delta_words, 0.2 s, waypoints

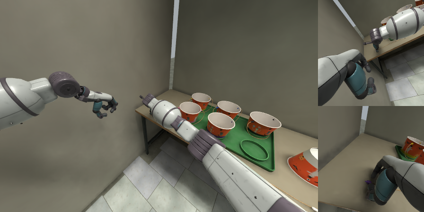R -37 607 757, -19 97 16, 73 3 68, 10, tips 25 37 133, 26 80 136, 8 54 93. L -292 391 477, 0 100 -1, -50 -1 -87, 10, tips 24 -37 133, 27 -80 135, 9 -54 93. Base. Head 0 35. Camera 1415, 0 57 82, 100 0 0

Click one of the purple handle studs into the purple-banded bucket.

R left 2 down 8 away 2 tipaway 0 open 1t499499500i500500500m500500500 L left 1 up 1 open 1t500500500i499499500m500500501 B500500500
